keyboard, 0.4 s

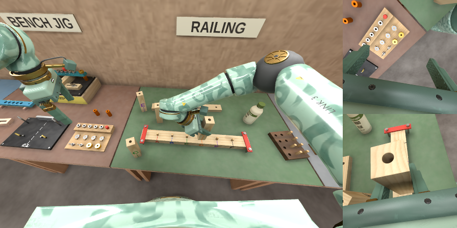R 155 446 271, 76 65 0, 0 0 -100, 35. L -360 311 273, 0 100 -1, 42 -1 -91, 110. Base. Head -1 52. Camera 1417, 0 78 62, 100 0 0

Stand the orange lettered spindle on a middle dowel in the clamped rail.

R> d12 f3 w13 e4 l4 x10
